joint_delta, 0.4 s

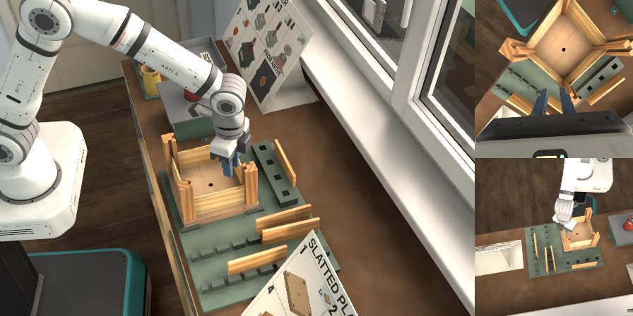R joints 9 25 102 0 53 19, 575 -82 187, 0 1 -100, 47 88 0, 24. Torso joints 465. Camera 553 -933 1138, 3 68 -73, 100 -6 -2

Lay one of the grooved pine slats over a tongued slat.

R523612318499568198500
